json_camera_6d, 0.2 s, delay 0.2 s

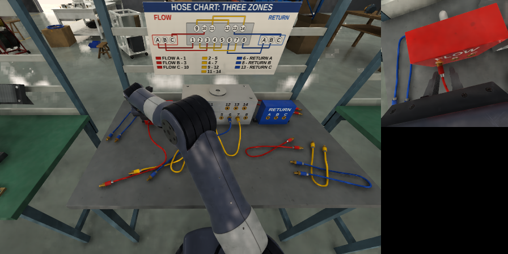R -208 -46 779, -1 34 94, 100 -3 2, 27. Base. Head 0 44. Camera 585, 0 -72 -69
{"arm": {"position": [-0.208, -0.046, 0.779], "rotation": [-0.032, -0.940, 0.339, 0.999, -0.026, 0.022], "gripper": 0.027}, "base": [0.000, 0.000, 0.000], "head": [-0.002, 0.762]}

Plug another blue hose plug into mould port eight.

{"arm": {"position": [-0.111, -0.030, 0.734], "rotation": [-0.203, -0.925, 0.322, 0.974, -0.158, 0.161], "gripper": 0.032}, "base": [0.000, 0.000, 0.000], "head": [-0.004, 0.763]}
